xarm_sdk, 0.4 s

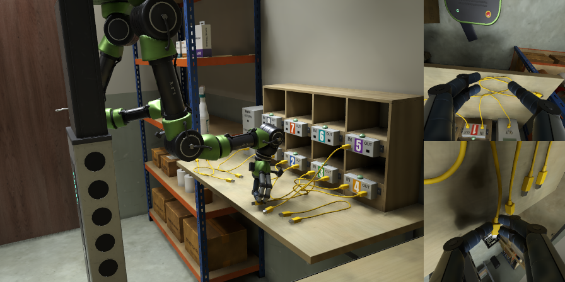R 400 -243 888, -37 -52 -77, 1 -83 55, 6, tips 0 -10 144, 12 14 145, -12 13 146. L 283 218 978, 27 0 -96, 0 100 0, 46, tips 0 32 145, 12 -32 146, -12 -31 146. Base. Camera -244 -1295 1402, 40 89 -23, 91 -42 -5
right.set_servo_cartesian([400.4, -242.8, 888.0, 144.3, 18.3, -12.3])
right.set_gripper_position(41)
right.move_thumb(0.0, -9.7, 143.5)
right.move_index(11.5, 13.9, 145.3)
right.move_middle(-11.5, 12.9, 146.3)
left.set_servo_cartesian([283.3, 218.0, 977.7, 180.0, 15.8, -179.8])
left.set_gripper_position(312)
left.move_thumb(0.0, 32.1, 145.0)
left.move_index(11.5, -31.6, 146.1)
left.move_middle(-11.5, -31.1, 146.3)
base.move(0.0, 0.0, 0.0)

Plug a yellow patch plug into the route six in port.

right.set_servo_cartesian([402.6, -239.5, 891.7, 117.6, 14.1, -19.4])
right.set_gripper_position(0)
right.move_thumb(0.0, 7.7, 134.4)
right.move_index(11.5, -0.2, 139.2)
right.move_middle(-11.5, -4.2, 138.3)
left.set_servo_cartesian([283.8, 218.4, 977.3, 180.0, 15.8, -179.8])
left.set_gripper_position(313)
left.move_thumb(0.0, 32.7, 145.1)
left.move_middle(-11.5, -31.4, 146.3)
base.move(0.2, 0.0, 0.0)
